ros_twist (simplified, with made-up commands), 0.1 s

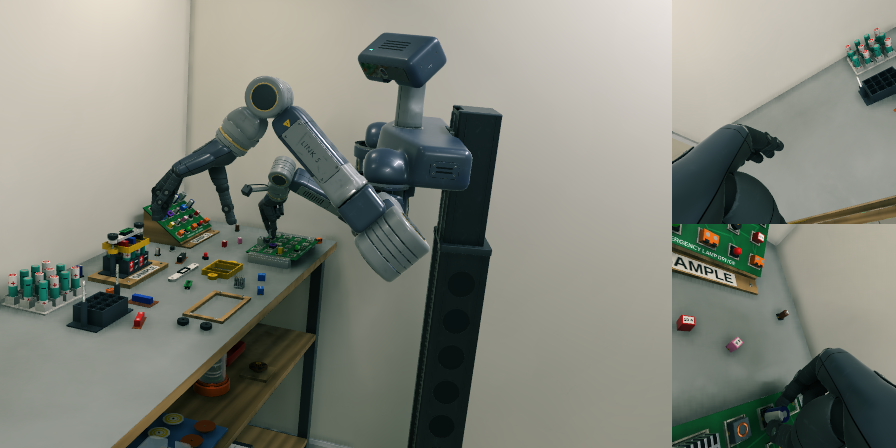R 372 -480 51, -18 -10 -98, 50 -87 0, 4, tips 15 33 124, 16 59 125, 7 45 62, -10 43 56, -22 41 51. L 394 428 330, 0 0 -100, -100 0 0, 96, tips 15 12 123, 21 -106 124, 4 -106 125, -13 -107 122, -28 -104 102. Base. Camera 133 1589 650, 2 -97 -26, -100 -5 9

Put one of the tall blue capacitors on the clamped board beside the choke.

right_twist: {linear: {x: 0.002, y: 0.002, z: -0.008}, angular: {x: 0.00, y: 0.00, z: 0.00}}
right_gripper: {position: 0.000}
right_thumb: {thumb_x: 0.000, thumb_y: 0.000, thumb_z: 0.000}
right_index: {index_x: 0.000, index_y: 0.000, index_z: 0.000}
right_middle: {middle_x: 0.000, middle_y: 0.000, middle_z: 0.000}
right_ring: {ring_x: 0.000, ring_y: 0.000, ring_z: 0.000}
right_little: {little_x: 0.000, little_y: 0.000, little_z: 0.000}
left_twist: {linear: {x: 0.000, y: 0.000, z: 0.000}, angular: {x: 0.00, y: 0.00, z: 0.00}}
left_gripper: {position: 0.096}
left_thumb: {thumb_x: 0.000, thumb_y: 0.000, thumb_z: 0.000}
left_index: {index_x: 0.000, index_y: 0.000, index_z: 0.000}
left_middle: {middle_x: 0.000, middle_y: 0.000, middle_z: 0.000}
left_ring: {ring_x: 0.000, ring_y: 0.000, ring_z: 0.000}
left_little: {little_x: 0.000, little_y: 0.000, little_z: 0.000}
cmd_vel: {linear: {x: 0.000, y: 0.000}, angular: {z: 0.00}}
